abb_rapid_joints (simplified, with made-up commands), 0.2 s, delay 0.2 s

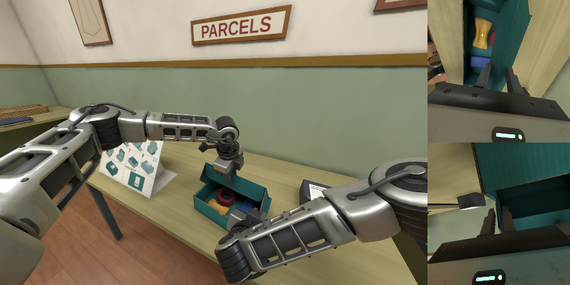R joints 92 -6 -126 105 -146 100 138, 456 5 116, 88 -20 -44, 22 97 0, 16. L joints 99 33 -102 93 -94 73 -42, 522 117 179, 25 -6 -97, 94 -23 25, 32. Torso joints 404. Base. Camera 125 33 527, 83 32 -46, 36 -93 0
T_ROB_R: MoveAbsJ [92.4,-6.2,-126.4,104.6,-145.7,99.6,137.9], v10, fine, tool0;
T_ROB_R: g_MoveTo 16.0;
T_ROB_L: MoveAbsJ [98.9,32.6,-101.7,93.2,-93.7,72.6,-42.0], v10, fine, tool0;
T_ROB_L: g_MoveTo 32.3;
Set_torso [404.4];
Set_base [0.0,0.0,0.0];

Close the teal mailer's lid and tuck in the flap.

T_ROB_R: MoveAbsJ [94.1,0.4,-119.3,111.4,-136.9,95.4,132.5], v150, fine, tool0;
T_ROB_L: MoveAbsJ [98.7,32.5,-101.8,92.9,-93.8,72.4,-42.2], v10, fine, tool0;
T_ROB_L: g_MoveTo 30.7;
Set_base [0.2,-0.1,0.0];
